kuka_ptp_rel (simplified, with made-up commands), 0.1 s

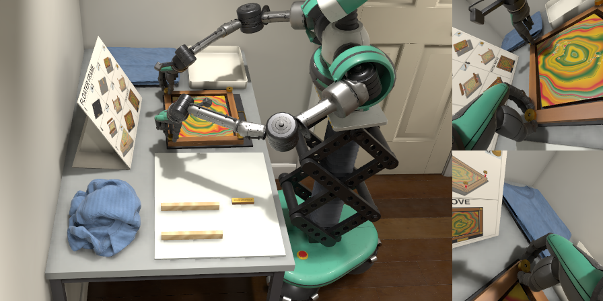R joints 79 33 -83 76 40 -93 106, 616 -246 48, 0 1 -100, 45 -89 -1, 22, tips 16 28 125, 24 64 125, 7 65 125, -9 41 57, -22 40 52. L joints 71 24 -66 63 84 -59 -38, 615 49 47, 0 0 -100, -39 92 0, 21, tips 16 -28 124, 25 -63 126, 6 -65 125, -9 -40 57, -22 -40 52. Torso joints 236. Base. Camera 716 1655 1300, -14 -76 -63, -99 13 7

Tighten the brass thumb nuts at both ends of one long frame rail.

R: PTP_REL {A1 -0.05, A2 3.46, A3 -0.55, A4 3.51, A5 -0.24, A6 6.08, A7 -7.33}
R: GRIP(27.1)
R: SET_thumb({thumb_x -0.2, thumb_y -2.3, thumb_z 0.0})
R: SET_index({index_x 0.0, index_y 2.3, index_z 0.0})
R: SET_middle({middle_x 0.0, middle_y 1.8, middle_z -0.1})
R: SET_ring({ring_x 0.0, ring_y 0.0, ring_z 1.0})
L: PTP_REL {A1 -1.13, A2 1.09, A3 -0.13, A4 4.41, A5 -9.19, A6 0.70, A7 15.27}
L: GRIP(25.7)
L: SET_thumb({thumb_x -0.2, thumb_y 1.7, thumb_z 0.3})
L: SET_index({index_x 0.1, index_y -2.8, index_z 0.4})
L: SET_middle({middle_x 0.0, middle_y -2.0, middle_z 0.4})
L: SET_ring({ring_x 0.2, ring_y 0.5, ring_z 1.0})
L: SET_little({little_x 0.0, little_y 0.7, little_z 1.2})
